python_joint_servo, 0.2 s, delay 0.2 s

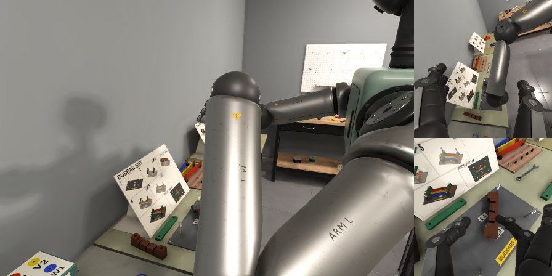R joints 77 0 -126 76 -80 -50 -55, 604 -132 961, 64 -44 -64, -55 -84 3, 46, tips 0 -32 145, 23 102 129, 0 31 147, -23 102 129. L joints 42 52 -14 144 -65 0 163, 434 49 1381, 37 -85 -37, -88 -21 -42, 126, tips 0 76 145, 23 -74 147, 0 -74 147, -23 -74 147. Torso joints 933. Base. Camera 196 652 1548, 42 -85 -31, -89 -45 1
right.servo_j([1.345, 0.005, -2.195, 1.331, -1.397, -0.864, -0.961])
right.gripper.move(0.046)
right.move_thumb(0.000, -0.032, 0.145)
right.move_index(0.023, 0.102, 0.129)
right.move_middle(0.000, 0.031, 0.147)
right.move_ring(-0.023, 0.102, 0.129)
left.servo_j([0.735, 0.907, -0.240, 2.522, -1.131, -0.005, 2.836])
left.gripper.move(0.126)
left.move_thumb(0.000, 0.076, 0.145)
left.move_index(0.023, -0.074, 0.147)
left.move_middle(0.000, -0.074, 0.147)
left.move_ring(-0.023, -0.074, 0.147)
torso.move(0.933)
base.move(0.000, 0.000, 0.000)

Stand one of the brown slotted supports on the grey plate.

right.servo_j([1.249, -0.024, -2.229, 1.105, -1.387, -0.870, -0.922])
right.gripper.move(0.044)
right.move_thumb(0.000, -0.031, 0.145)
right.move_index(0.023, 0.103, 0.129)
right.move_middle(0.000, 0.030, 0.147)
right.move_ring(-0.023, 0.103, 0.129)
left.servo_j([0.732, 0.909, -0.237, 2.523, -1.130, -0.003, 2.836])
